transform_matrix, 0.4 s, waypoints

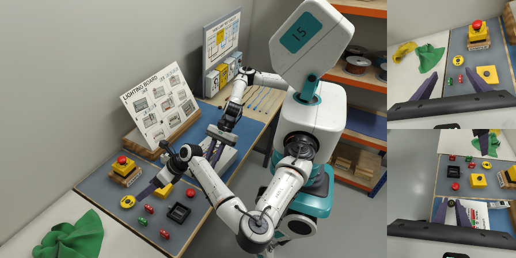R 371 216 106, 14 60 -79, 97 -23 0, 23. L 526 457 147, 61 27 -75, 7 -95 -29, 90. Base. Camera 111 895 926, 33 -69 -65, -91 -42 -2
right matrix: 0.178 0.973 0.144 0.371 0.766 -0.229 0.600 0.216 0.617 0.003 -0.787 0.106; gripper: 0.023
left matrix: 0.792 0.074 0.606 0.526 -0.119 -0.955 0.273 0.457 0.599 -0.289 -0.747 0.147; gripper: 0.090
base: 0.000 0.000 0.000

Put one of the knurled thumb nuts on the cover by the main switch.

right matrix: 0.173 0.975 0.139 0.374 0.768 -0.222 0.601 0.227 0.617 0.003 -0.787 0.098; gripper: 0.017
left matrix: 0.792 0.075 0.606 0.526 -0.119 -0.955 0.273 0.457 0.599 -0.288 -0.747 0.147
